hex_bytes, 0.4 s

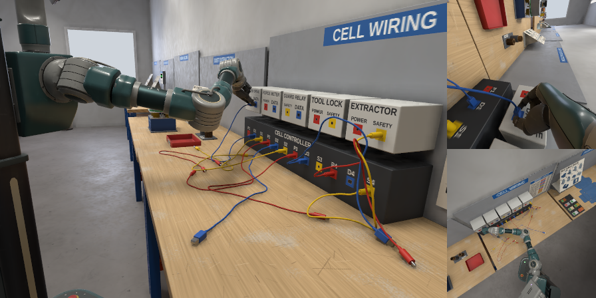R 121 125 1264, 71 65 27, -34 -1 94, 7, tips 17 32 125, 16 64 127, 6 45 63, -11 43 56, -22 42 51. Base. Camera 339, 0 25 97, 100 -1 0

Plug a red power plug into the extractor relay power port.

63755E4868AD7E6884E4D7FA7F28007F18027F58017F08558057DF85C8037EE83F7FF801803
